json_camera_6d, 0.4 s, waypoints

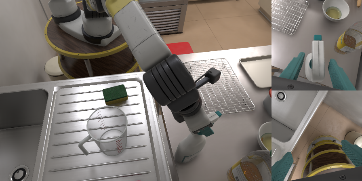R -553 -242 677, 3 61 79, -79 -48 39, 110. L 193 91 549, 51 42 75, 25 76 -60, 55. Camera 750, -3 -61 -79
{"right": {"position": [-0.553, -0.242, 0.677], "rotation": [-0.617, 0.635, -0.464, -0.786, -0.476, 0.394], "gripper": 0.110}, "left": {"position": [0.193, 0.091, 0.549], "rotation": [0.825, -0.493, -0.278, 0.254, 0.762, -0.596], "gripper": 0.055}}

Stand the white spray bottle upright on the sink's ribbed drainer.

{"right": {"position": [-0.553, -0.242, 0.677], "rotation": [-0.617, 0.635, -0.466, -0.787, -0.475, 0.394], "gripper": 0.110}, "left": {"position": [0.194, 0.093, 0.552], "rotation": [0.825, -0.492, -0.278, 0.254, 0.762, -0.595], "gripper": 0.015}}
